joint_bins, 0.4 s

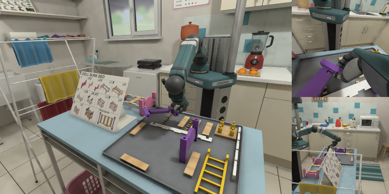R joints -42 63 56 99 -125, 462 313 91, 17 -51 -84, -98 0 -19, 16, tips 16 31 124, 21 62 125, 4 61 125. Torso joints 637. Base. Camera 850 930 462, -32 -87 -37, -93 36 -4

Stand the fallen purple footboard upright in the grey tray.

128 96 167 74 154 1 128 128 128 128 128 128 128 128 128 128 128 128 128
